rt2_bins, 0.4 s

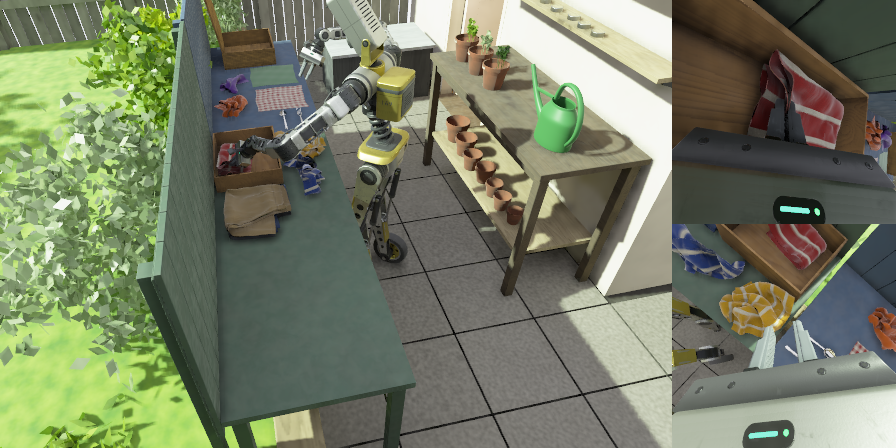R 458 -134 1108, 22 58 -79, 96 0 26, 26. L 584 346 863, 74 2 -67, 50 -69 52, 3. Base. Camera -727 1748 2112, 36 -65 -66, -89 -46 -3

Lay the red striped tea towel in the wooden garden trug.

0 128 128 128 128 128 128 194 126 129 123 126 128 128 253 128 128 128
